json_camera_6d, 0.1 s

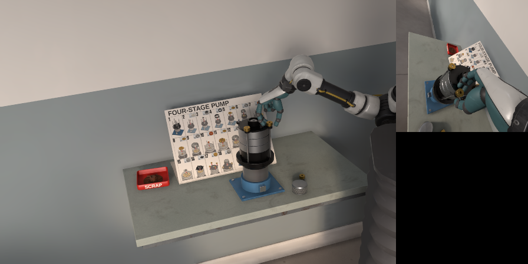R 252 -35 1431, 10 90 43, -88 -12 45, 26, tips 15 26 124, 24 68 125, 6 65 124, -10 39 64, -21 39 59. Base. Camera 880, -9 -90 -43
{"arm": {"position": [0.252, -0.035, 1.431], "rotation": [-0.457, 0.428, -0.780, -0.884, -0.123, 0.451], "gripper": 0.026, "thumb": [0.015, 0.026, 0.124], "index": [0.024, 0.068, 0.125], "middle": [0.006, 0.065, 0.124], "ring": [-0.010, 0.039, 0.064], "little": [-0.021, 0.039, 0.059]}, "base": [0.000, 0.000, 0.000]}

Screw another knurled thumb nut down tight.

{"arm": {"position": [0.251, -0.035, 1.430], "rotation": [-0.008, 0.428, -0.904, -0.996, 0.078, 0.046], "gripper": 0.027, "thumb": [0.015, 0.026, 0.124], "index": [0.024, 0.068, 0.125], "middle": [0.006, 0.068, 0.125], "ring": [-0.010, 0.040, 0.065], "little": [-0.021, 0.039, 0.059]}, "base": [0.000, 0.000, 0.000]}
